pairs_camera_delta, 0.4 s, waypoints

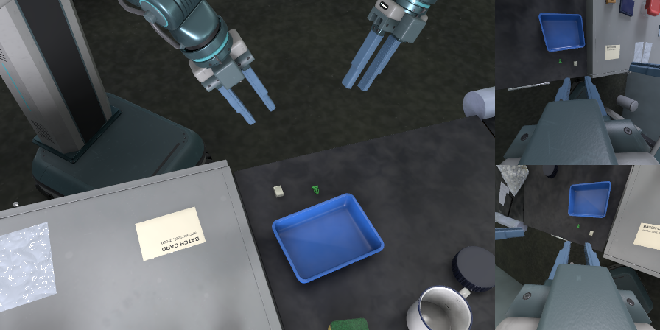R 18 -89 711, 47 50 72, -82 55 15, 28. L 187 -142 749, -39 74 55, -83 -3 -56, 28. Camera 820, 1 -56 -83

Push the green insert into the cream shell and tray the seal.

R: position x=+32 y=-8 z=-3 rotation rx=+1.2 ry=+6.2 rz=+1.6 | L: position x=-16 y=+18 z=-22 rotation rx=-3.5 ry=+1.1 rz=+5.5
